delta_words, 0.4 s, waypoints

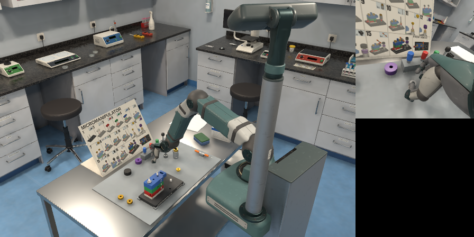R -147 1094 1484, -42 91 -7, -16 0 99, 19, tips 17 23 107, 17 71 107, 6 44 74. Base. Camera 1125, 0 49 87, 100 0 0

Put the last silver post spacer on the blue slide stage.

R right 1 down 8 away 1 tipaway 0 open 1t500500500i500500500m500500500
